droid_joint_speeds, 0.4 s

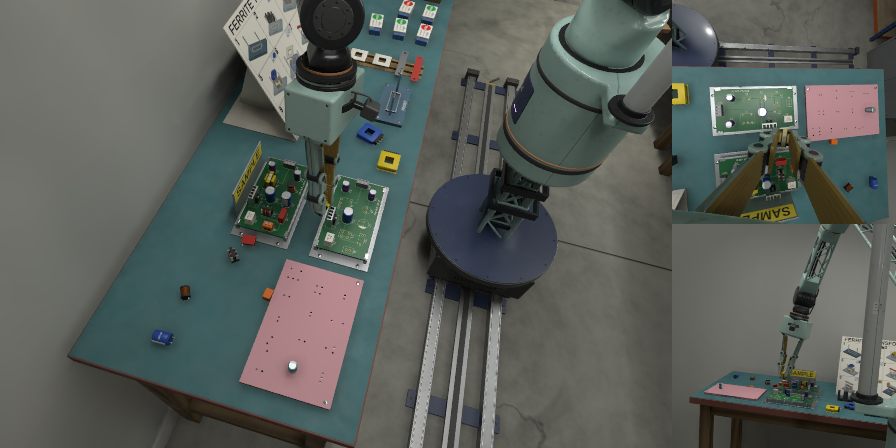R joints -44 41 109 24 27 33, 533 571 119, -7 18 -98, 18 97 17, 21. Torso joints 158. Base. Camera 418 1045 772, 9 -54 -84, -96 -28 7

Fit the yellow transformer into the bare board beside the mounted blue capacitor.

[0.09, -0.03, 0.16, 0.49, -0.09, 0.17, 1.00, 0.000, 0.000, 0.000, 0.000]
